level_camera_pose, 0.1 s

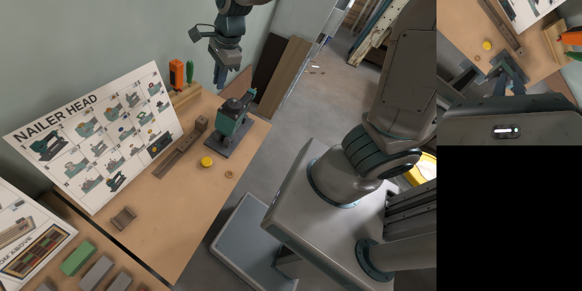R 60 368 516, 0 100 0, -42 0 91, 15. Base. Camera 650, 13 79 59, 99 -16 0
R515592379500600500458500591015 B500500500

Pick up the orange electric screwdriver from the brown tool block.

R506591389500600500448500585055
